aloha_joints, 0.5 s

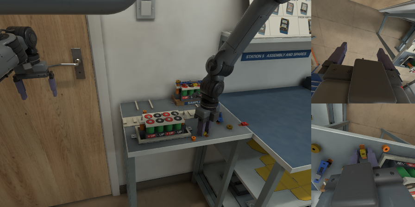R joints 53 73 -122 96 -23 -15 -93, 216 -474 15, 0 0 -100, -32 95 0, 28. L joints 1 -2 -13 106 -5 -107 18, 418 146 174, 0 0 -100, 0 -100 0, 94. Torso joints 582. Base. Camera -325 -77 507, 83 -27 -49, -30 -95 2
[0.011, -0.027, -0.225, 1.850, -0.084, -1.868, 0.306, 1.00, 0.933, 1.280, -2.137, 1.679, -0.396, -0.270, -1.616, 0.30, 0.582, 0.000, 0.000, 0.000]

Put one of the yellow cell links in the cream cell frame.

[0.011, -0.028, -0.225, 1.850, -0.084, -1.868, 0.306, 1.00, 0.933, 1.280, -2.137, 1.680, -0.397, -0.271, -1.616, 0.00, 0.582, 0.000, 0.000, 0.000]
